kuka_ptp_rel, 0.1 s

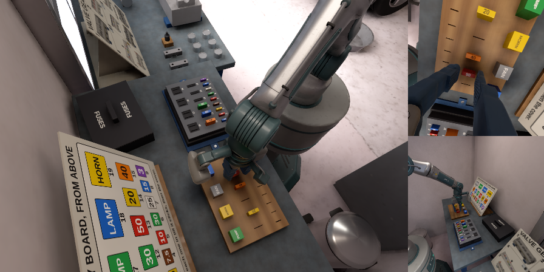R joints -36 20 108 0 52 118, 434 289 911, 0 0 -100, 99 14 0, 34. Torso joints 64. Camera 602 475 1524, -19 -45 -88, -96 26 7

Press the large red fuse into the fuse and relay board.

PTP_REL {A1 -0.01, A2 0.28, A3 0.22, A4 0.00, A5 -0.50, A6 0.01}
